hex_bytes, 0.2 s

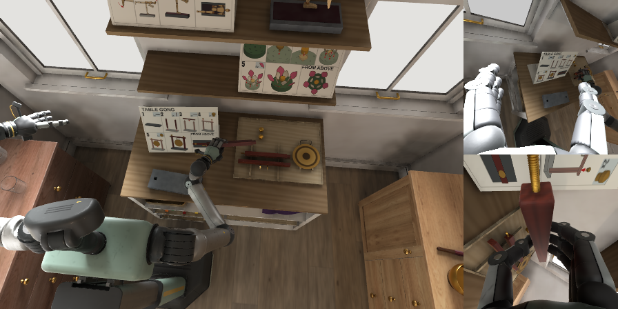R -55 1297 613, 45 47 76, -4 -84 54, 18, tips 0 -18 144, 23 17 146, 0 17 146, -23 17 146. L -739 974 575, 57 58 59, 82 -42 -39, 126, tips 0 76 145, 23 -74 147, 0 -74 147, -23 -74 147. Base. Camera 1479, 0 92 39, 100 0 0

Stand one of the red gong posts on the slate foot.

9A27B76787019538E4FA4800800800800800800800800800800800800800800800800800800000800800800800800800800800800800800800800800800
